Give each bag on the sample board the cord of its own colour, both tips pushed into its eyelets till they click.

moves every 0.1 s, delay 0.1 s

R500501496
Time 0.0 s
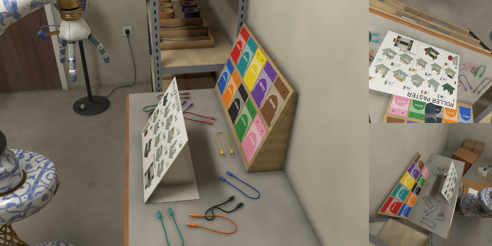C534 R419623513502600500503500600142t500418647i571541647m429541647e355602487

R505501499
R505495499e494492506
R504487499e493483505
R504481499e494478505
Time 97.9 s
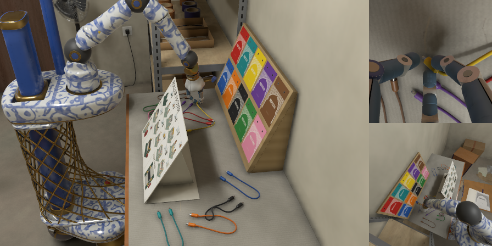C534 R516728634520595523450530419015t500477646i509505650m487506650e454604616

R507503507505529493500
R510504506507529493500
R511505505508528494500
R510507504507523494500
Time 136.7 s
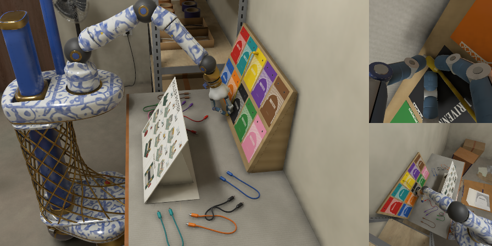C534 R547723601537593505592462512013t500485647i513507647m488508647e461615617

hold
hold
hold
hold
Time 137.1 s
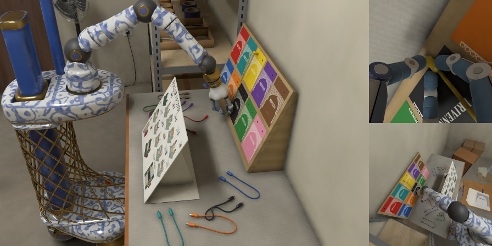C534 R547723601537593505592462512013t500485647i513507647m488508647e461615617

hold
hold
hold
hold
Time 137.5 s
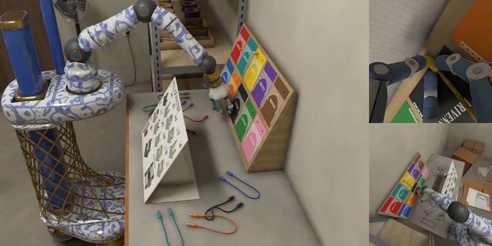C534 R547723601537593505592462512013t500485647i513507647m488508647e461615617

hold
hold
hold
hold
hold
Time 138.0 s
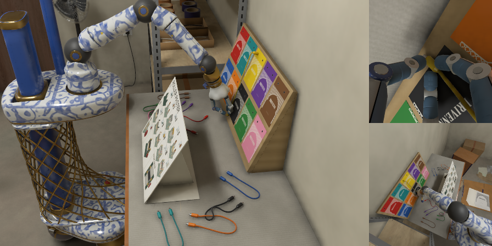C534 R547723601537593505592462512013t500485647i513507647m488508647e461615617

hold
hold
hold
hold
hold
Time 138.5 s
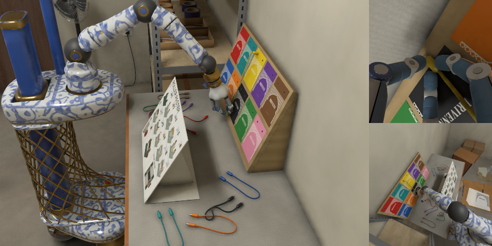C534 R547723601537593505592462512013t500485647i513507647m488508647e461615617

hold
R500501500t500498500i502501500m498501500
R501502501
R502503501
